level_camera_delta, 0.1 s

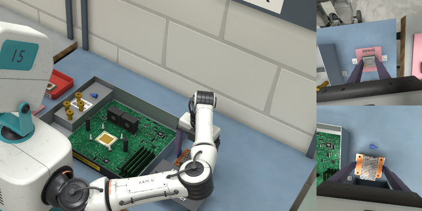R 205 1232 1129, -1 100 0, 83 1 -56, 113. L -403 1252 1382, 1 100 0, -85 0 53, 45. Base. Camera 1265, 5 66 75, 100 -7 0

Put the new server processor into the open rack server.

R500498500500500500490 L500500500500500500490 B500500500
